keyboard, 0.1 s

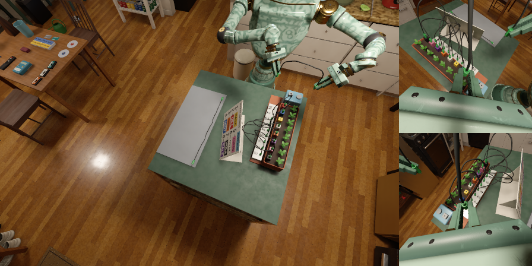R 369 853 759, 24 71 -67, -94 1 -33, 12. L 564 853 650, -70 71 -9, -12 0 99, 12. Base. Camera 2093, -8 90 42, 100 9 0

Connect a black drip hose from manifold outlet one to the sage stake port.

R> x12 L> x12 B 0 11 0.2
